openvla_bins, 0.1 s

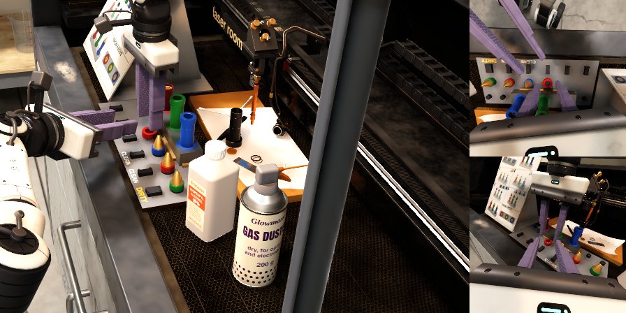R -206 -61 1200, 50 -14 85, 82 38 -42, 41. L -159 -75 1265, -8 82 57, -51 -53 68, 42. Base. Camera 726, 8 -82 -57

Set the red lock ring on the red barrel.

128 128 128 128 128 128 83 128 128 128 128 128 128 83 128 128 128
